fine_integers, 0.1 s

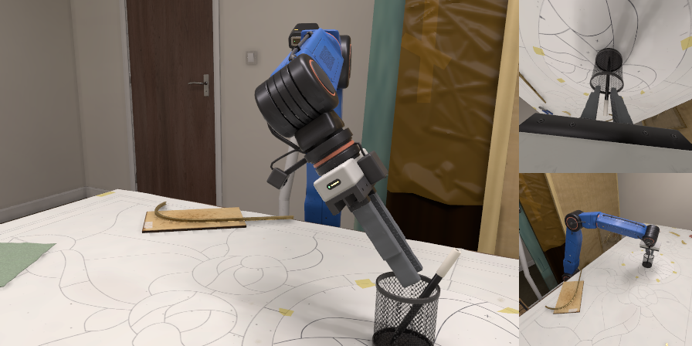R 621 -676 118, 58 6 -81, -11 99 0, 25. Camera 725 -1265 379, -47 85 -22, 87 49 0
62105,-67610,11845,-1325,25131,464,2454

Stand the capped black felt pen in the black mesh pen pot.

61882,-67622,12262,-1327,25123,458,2454
